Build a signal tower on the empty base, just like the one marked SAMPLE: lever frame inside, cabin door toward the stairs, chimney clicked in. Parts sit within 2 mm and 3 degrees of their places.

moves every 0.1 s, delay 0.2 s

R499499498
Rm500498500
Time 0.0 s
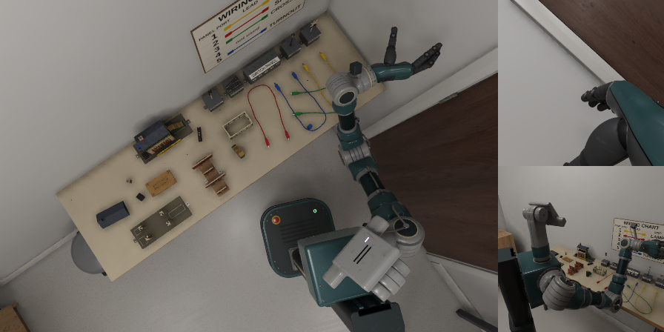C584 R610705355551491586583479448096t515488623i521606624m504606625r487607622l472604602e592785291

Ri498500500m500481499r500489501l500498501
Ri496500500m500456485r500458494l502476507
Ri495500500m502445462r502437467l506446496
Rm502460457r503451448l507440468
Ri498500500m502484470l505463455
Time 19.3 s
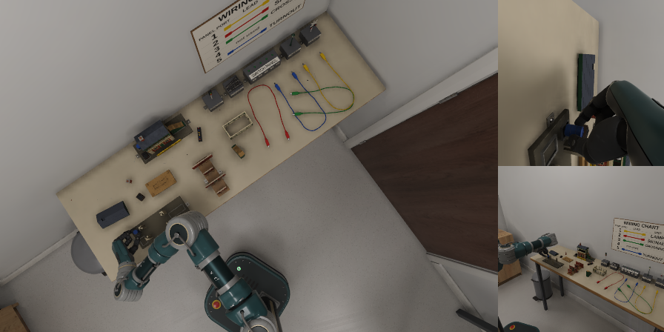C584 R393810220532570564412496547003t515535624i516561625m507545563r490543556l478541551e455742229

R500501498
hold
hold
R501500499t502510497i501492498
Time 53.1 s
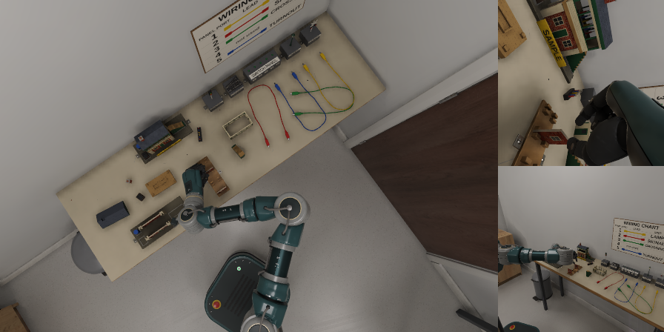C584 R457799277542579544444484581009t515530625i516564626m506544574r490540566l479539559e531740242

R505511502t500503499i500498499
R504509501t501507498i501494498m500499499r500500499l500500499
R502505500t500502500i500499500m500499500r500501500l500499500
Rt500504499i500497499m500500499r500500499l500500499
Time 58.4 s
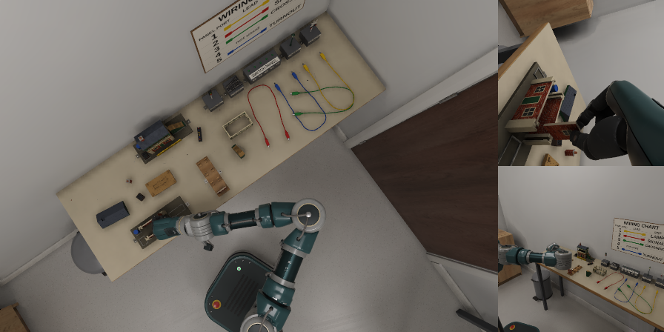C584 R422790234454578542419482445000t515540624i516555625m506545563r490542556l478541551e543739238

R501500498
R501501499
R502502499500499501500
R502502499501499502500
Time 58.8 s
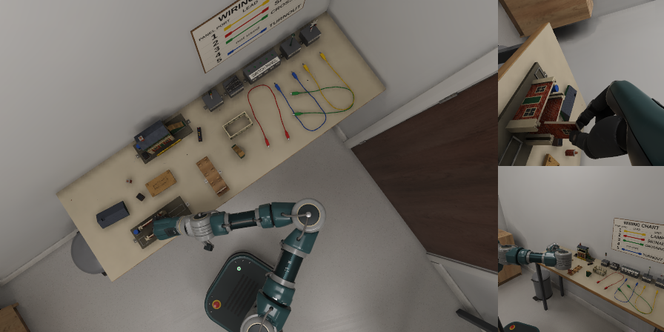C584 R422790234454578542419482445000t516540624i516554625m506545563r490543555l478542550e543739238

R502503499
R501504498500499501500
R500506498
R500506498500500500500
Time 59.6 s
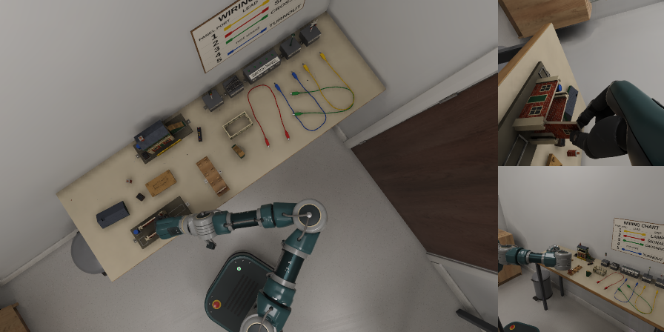C584 R423793234452577542420480444000t515540624i516555625m506545563r490543555l478542550e544740238

R500509499
R500509498
R500510499
R501510499
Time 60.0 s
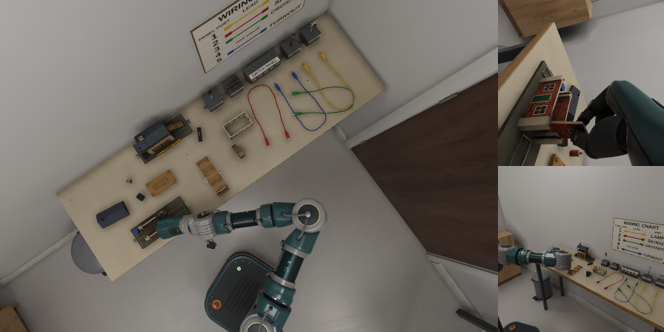C584 R423795235452577542420480444000t514541624i516555625m506545563r490543555l478542550e543740238

R501509499
R501509499
R500509499
R500510499t504507497
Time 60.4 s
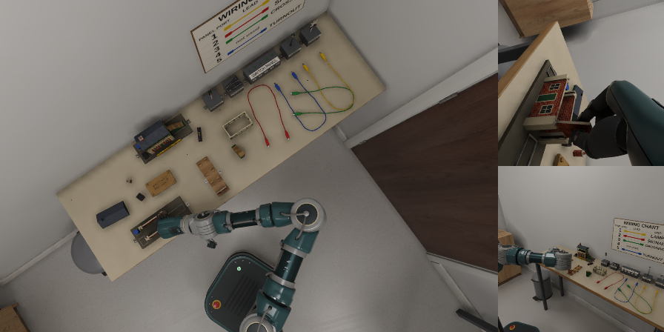C584 R423798235452577542420480444000t514541624i516555625m506545563r490543555l478542550e543740238

R500510499
R500500499
hold
Rt501508498
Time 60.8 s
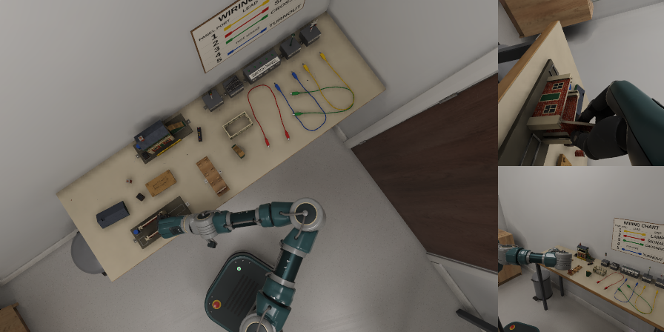C584 R423799235451577542420480443000t514540624i516555625m506545562r490543555l478542550e542741238

hold
hold
hold
R501499497502500499500
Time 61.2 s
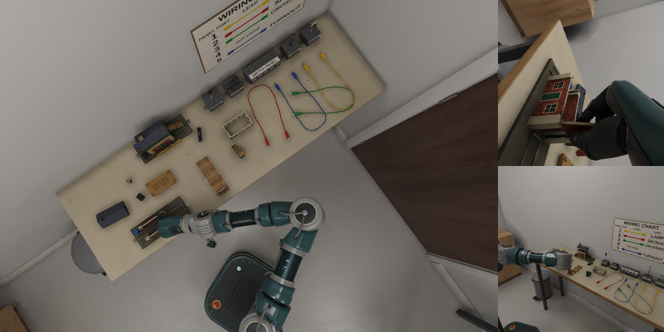C584 R423799235452577542420481444000t514540624i516554625m506545563r490543555l478542550e542741238

R500499496506500496500
R499499496509500495500
R499500496
R500501498502500499500
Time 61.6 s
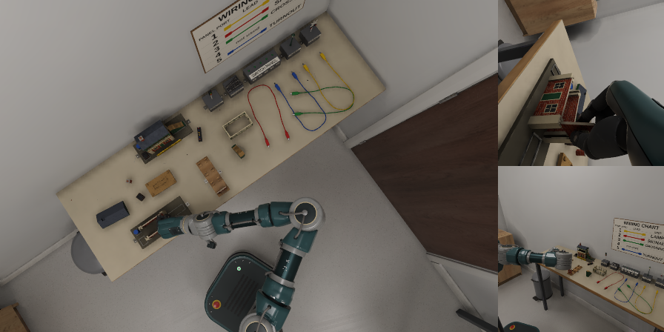C584 R423799235454577544419485443000t514540624i516554625m506545563r490543555l478542550e542741239

R501502499
R501503499
R500503498
R500503498
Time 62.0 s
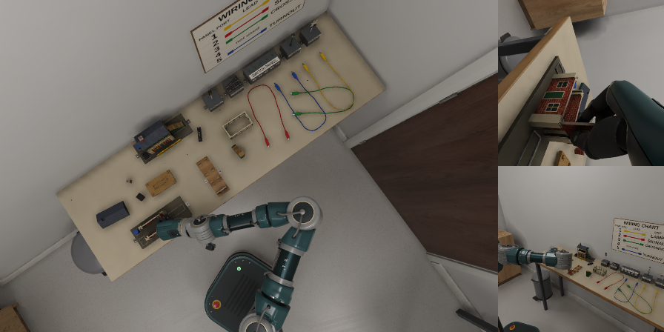C584 R423799234456576548419490442000t514540624i516554625m506545563r490543555l478542550e540741239

R500503498
R500503498
R500504498
R500505498
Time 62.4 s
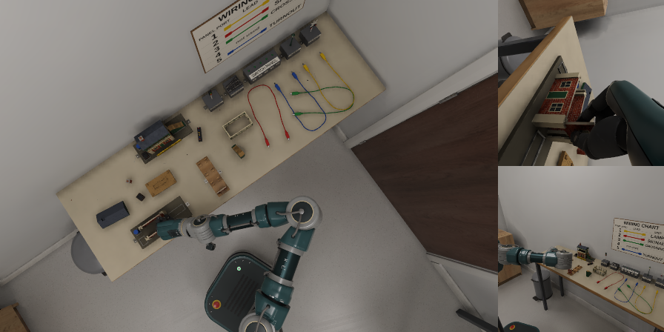C584 R423801234456576548419490442000t514540624i516554625m506545563r490543555l478542550e540742239

R501505498
R501504498
R501503498
R500503498
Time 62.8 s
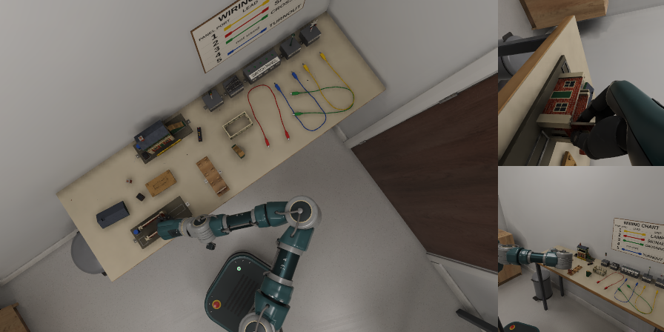C584 R423803234456576548419490442000t514540624i516554625m506545563r490543555l478542550e540742239

hold
hold
hold
R500499498499500498500
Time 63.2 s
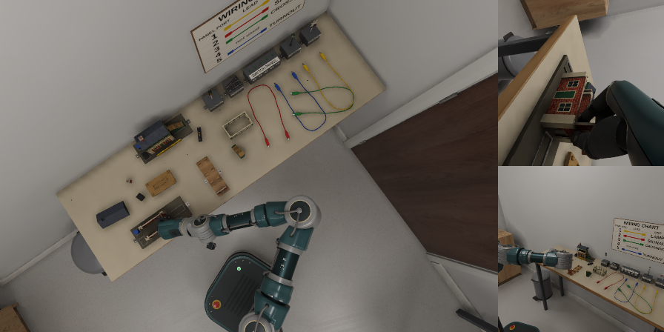C584 R423804234456576548419490442000t514540624i516554625m506545563r490543555l478542550e539742240

R500499500494500495500
R499499501489499492500
R499498501486500490500
R498498501485500489500
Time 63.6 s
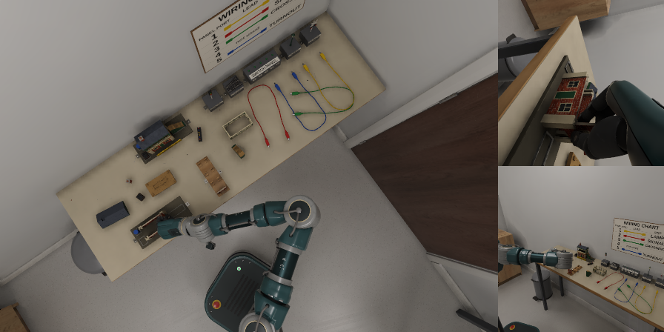C584 R423804234459579546419491443000t514540624i516554625m506545563r490543555l478542550e539742240

R498499501484500489500
R498499501484500489500
R498499501484500489500
R498500500486500491500
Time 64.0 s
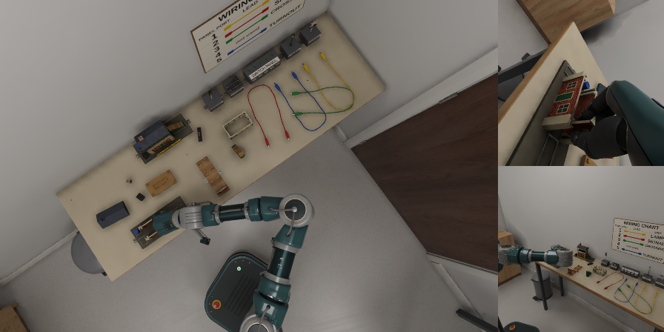C584 R422804235470590530418491444000t514540624i516555625m506545563r490543555l478542550e534741242

R499502499492500495500
R501504498
R501504498
R501505498
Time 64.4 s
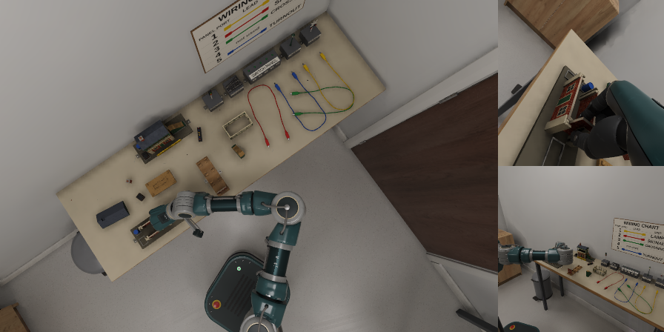C584 R422805235483598510417491446000t514540624i516555625m506545563r490543555l478542550e529741243

R500505498
R500505498501500500500
R500505498t503508497i501493497
R501505498
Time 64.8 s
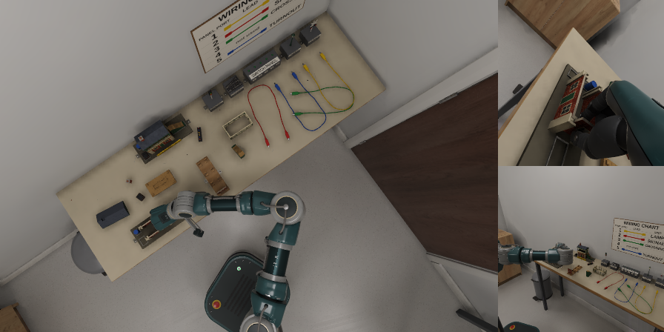C584 R422807235483598510416491446000t514540624i516555625m506545563r490543555l478542550e529742243

R501504498
R500504498
R500503498
R500502498
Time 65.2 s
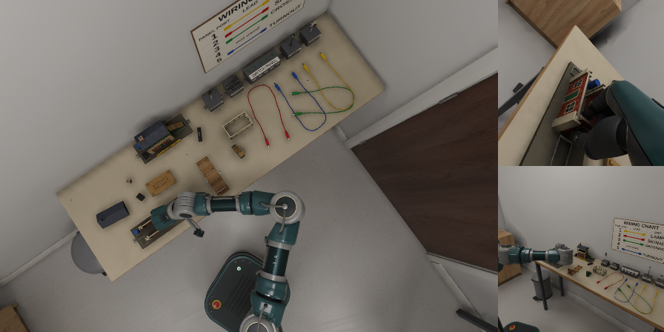C584 R422809235483598511416492446000t514541624i516555625m506545563r490543555l478542550e528742243

hold
hold
Rt502507498i501494498
Rt501503499i500497499
